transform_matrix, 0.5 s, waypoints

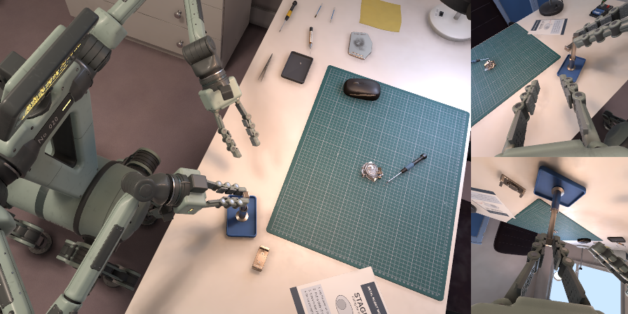R 583 3 136, 69 47 -55, -56 83 0, 14. L 545 140 129, 66 -40 -64, -52 -86 0, 45. Camera 666 -376 1010, -13 47 -87, 93 37 6
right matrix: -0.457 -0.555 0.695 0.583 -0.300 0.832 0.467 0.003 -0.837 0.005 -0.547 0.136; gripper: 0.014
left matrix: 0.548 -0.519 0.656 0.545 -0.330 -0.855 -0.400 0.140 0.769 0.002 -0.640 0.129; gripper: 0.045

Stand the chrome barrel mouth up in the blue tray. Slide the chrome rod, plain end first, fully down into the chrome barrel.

right matrix: -0.457 -0.556 0.695 0.584 -0.300 0.831 0.468 0.003 -0.838 0.005 -0.546 0.098; gripper: 0.000
left matrix: 0.548 -0.518 0.657 0.545 -0.331 -0.855 -0.399 0.141 0.769 0.002 -0.640 0.129
